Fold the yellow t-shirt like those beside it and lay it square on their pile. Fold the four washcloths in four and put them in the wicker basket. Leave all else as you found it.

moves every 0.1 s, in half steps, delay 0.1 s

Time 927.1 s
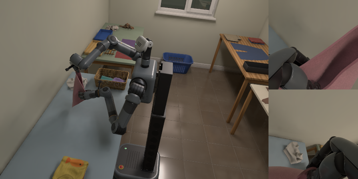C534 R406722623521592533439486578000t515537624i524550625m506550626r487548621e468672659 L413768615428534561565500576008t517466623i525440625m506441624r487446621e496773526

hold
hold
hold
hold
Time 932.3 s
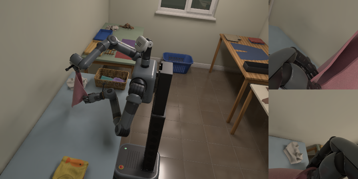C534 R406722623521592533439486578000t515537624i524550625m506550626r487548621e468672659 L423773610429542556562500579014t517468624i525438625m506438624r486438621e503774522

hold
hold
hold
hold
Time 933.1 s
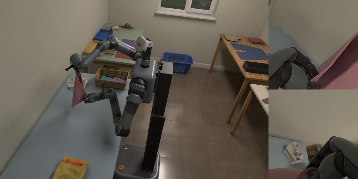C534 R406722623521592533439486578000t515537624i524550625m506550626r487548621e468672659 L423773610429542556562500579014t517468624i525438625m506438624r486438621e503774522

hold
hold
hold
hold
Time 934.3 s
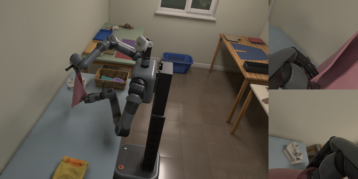C534 R406722623521592533439486578000t515537624i524550625m506550626r487548621e468672659 L423773610429542556562500579014t517468624i525438625m506438624r486438621e503774522

hold
hold
hold
hold
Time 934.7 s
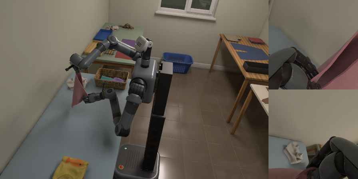C534 R406722623521592533439486578000t515537624i524550625m506550626r487548621e468672659 L423773610429542556562500579014t517468624i525438625m506438624r486438621e503774522

hold
hold
hold
hold
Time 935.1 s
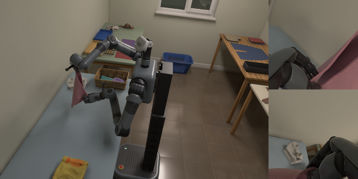C534 R406722623521592533439486578000t515537624i524550625m506550626r487548621e468672659 L423773610429542556562500579014t517468624i525438625m506438624r486438621e503774522

hold
hold
hold
hold
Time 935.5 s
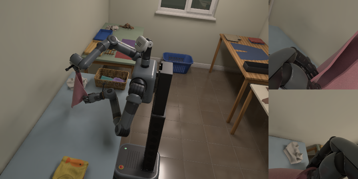C534 R406722623521592533439486578000t515537624i524550625m506550626r487548621e468672659 L423773610429542556562500579014t517468624i525438625m506438624r486438621e503774522

hold
Lt500499500r500501500
L499498501t500494500i500505500m500504500r500505500
L497494503
L497492503t500494500i500505500m500504500r500505500
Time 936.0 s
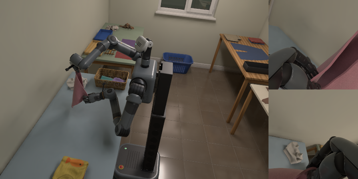C534 R406722623521592533439486578000t515537624i524550625m506550626r487548621e468672659 L423773610429542556562500579008t517465624i525441625m506440624r486441621e503774523

L497494503t500494500i500505500m500505500r500505500
L497496503t500495500i500505500r500505500
Lt500494499i499506499m500505500r500505500
Lt500492499i499508499m500506500r500505500
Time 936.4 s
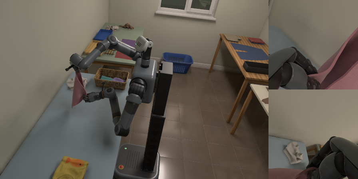C534 R406722623521592533439486578000t515537624i524550625m506550626r487548621e468672659 L422772610429542556562500579001t517462625i524444626m506445625r487447621e502774524

Lt500496499i499506499r500505500
Li500503499m500507499
Lt502482494i499510496m500505497
Lt503470489i499516494m500507496
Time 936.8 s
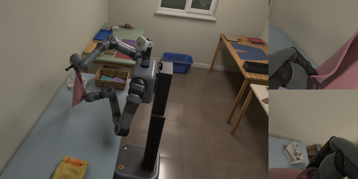C534 R406722623521592533439486578000t515537624i524550625m506550626r487548621e468672659 L422772610429542556562500579000t516464625i524447626m506449626r487452621e502774524

Lt505462483i498521491m500510494
Lm500510494
hold
hold
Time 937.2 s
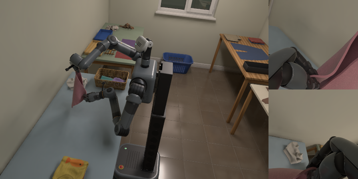C534 R406722623521592533439486578000t515537624i524550625m506550626r487548621e468672659 L422772610429542556562500579000t516461625i524447626m506448625r487452621e502774524

hold
hold
hold
hold
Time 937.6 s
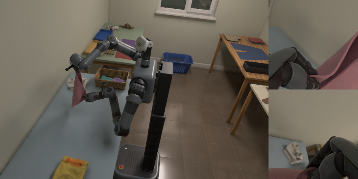C534 R406722623521592533439486578000t515537624i524550625m506550626r487548621e468672659 L422772610429542556562500579000t516461625i524447626m506448625r487452621e502774524

hold
hold
hold
hold
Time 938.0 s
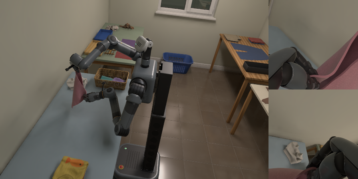C534 R406722623521592533439486578000t515537624i524550625m506550626r487548621e468672659 L422772610429542556562500579000t516461625i524447626m506448625r487452621e502774524

hold
hold
hold
hold
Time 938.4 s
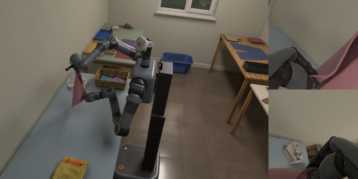C534 R406722623521592533439486578000t515537624i524550625m506550626r487548621e468672659 L422772610429542556562500579000t516461625i524447626m506448625r487452621e502774524

hold
R503500500497498500500 L500496492497504497500
R504500498497494500500e507486507 L500492483493508496500
R506502497494492500500e510480507 L497488477491510495500
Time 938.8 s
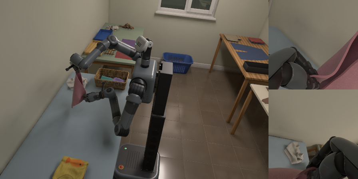C534 R406723623521592532438487577000t515537624i524550625m506550626r487548621e468671660 L422771609431544557564501577000t516461625i524447626m506448625r487452621e502773521

R508502494494492500500 L496486475491510495500
R510502495493492502500e510480512 L496484472489512495500
R508502497492492500500e512478514 L496484469487514493500
R508502497492490500500e512480514 L496482466487514493500
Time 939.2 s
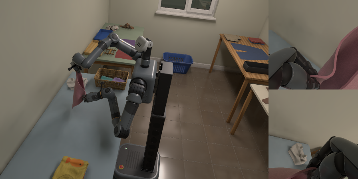C534 R408723622519594529433491574000t515537624i524550625m506550626r487548621e471667662 L422768603438552559571503571000t516461625i524447626m506448625r487452621e502768513

R510504495490488499500e512482517 L496482466486516492500
R511506494490488499500 L496482463484516491500
R511506494489488500500 L495480462483518492500e494448448
R511506494489488500500 L495480462483518492500e494442445
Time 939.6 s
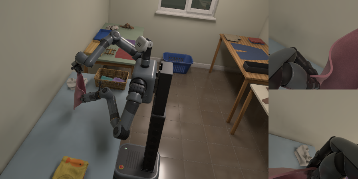C534 R410725620517596523427496568000t515537624i524550625m506550626r487548621e473664667 L421765595449563559579506561000t516461625i524447626m506448625r487452621e501759503

R508506494489486500500 L495480462484518491500
R510508493492486500500 L496482463484518491500
R510506493492488500500 L498480473486518492500e528512499
R510506493492490500500 L496480475484516493500e568602567
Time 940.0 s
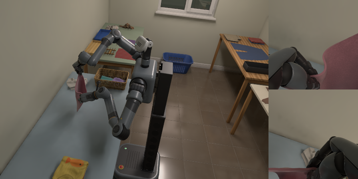C534 R412726619515597518421501561000t515537624i524550625m506550626r487548621e474664672 L420761587462572558587507549000t516460625i524447626m506448625r487452621e503752496

R510508493490490499500 L493484466484514493500e583640625
R511510494490490499500 L495488462484514493500e563616643
R510514493489488500500 L495488462484516491500e526576624
R511516488489486500500 L493486463480518489500e486532573
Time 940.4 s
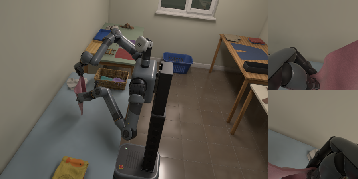C534 R414729617514598512416505554000t515537624i524550625m506550626r487548621e474664676 L420758580473580553592506538000t516460625i524447626m506448625r487452621e515776522

R511518486489484500500e498516528 L493484463480520489500e462500517
R511518486489484500500 L492484462480520489500e454486484
R512520484489486500500 L493484463480520489500
R514520485489486500500 L493482466480520489500
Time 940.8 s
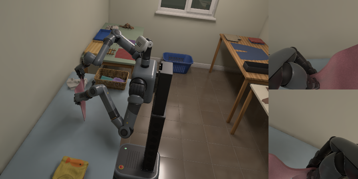C534 R416733613512599505410509543000t515537624i524550625m506550625r487548621e474667682 L418755571487589543597503523000t516460625i524447626m506448625r487452621e507774521

R512522487487486499500 L495482468481520491500
R511524486487486499500 L493484469481520491500
R511524486489486500500 L493486469483520489500
R509522484490488502500 L494486472484518491500
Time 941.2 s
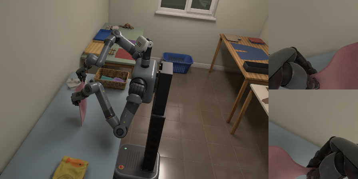C534 R419738610512599498406512532000t515537624i524550625m506550625r487548621e474670686 L418752564500595532600497508000t516460625i524447626m506448625r487452621e498769517

R509522484492488500500 L495488473484518491500
R511522486490488499500 L496488475483516492500e471468473
R510520490490488499500 L495488476486516492500e478460460
R510520490492490500500 L495490479487514493500e483454454
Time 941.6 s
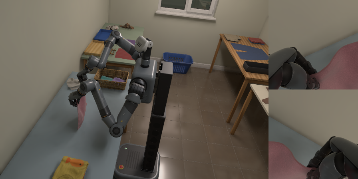C534 R421742607513599493404515523000t515537624i524550625m506550625r487548621e474673689 L417749558509598520600491496000t516460625i524447626m506448625r487452621e492762511

R510518490492492500500 L495492479487512493500e486458459
R508518488493492499500 L495492482489512495500e488464469
R505514491494492500500 L497492486491510495500e489468476
R505514494494494500500 L498492487493510496500e492472479
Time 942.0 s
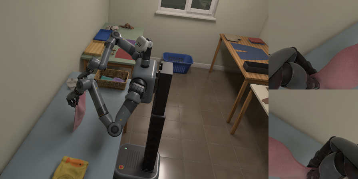C534 R423746604514598489403516516000t515537624i524550625m506550625r487548621e473676690 L416748554515598510598486488000t516460625i524447626m506448625r487452621e490754504

R504510496496496502500 L498494490496506496500e497480486
L500498497499502499500
L500500500
hold
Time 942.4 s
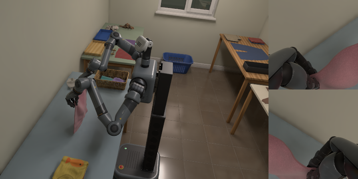C534 R423747603513598487402515514000t515537624i524550625m506550625r487548621e473676691 L416747553517598508598484486000t516460625i524447626m506448625r487452621e489752502

hold
hold
hold
hold
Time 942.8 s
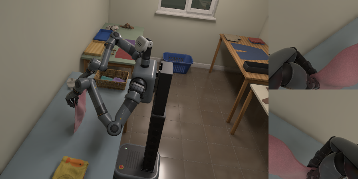C534 R423747603514598487402515514000t515537624i524550625m506550625r487548621e473676691 L416747553517598508598484486000t516460625i524447626m506448625r487452621e489752502

hold
hold
hold
hold
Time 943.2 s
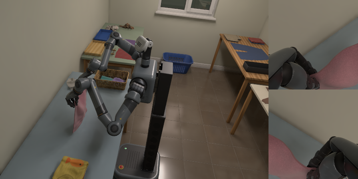C534 R423747603513598487402515514000t515537624i524550625m506550625r487548621e473676691 L416747553517598508598484486000t516460625i524447626m506448625r487452621e489752502

hold
hold
hold
hold
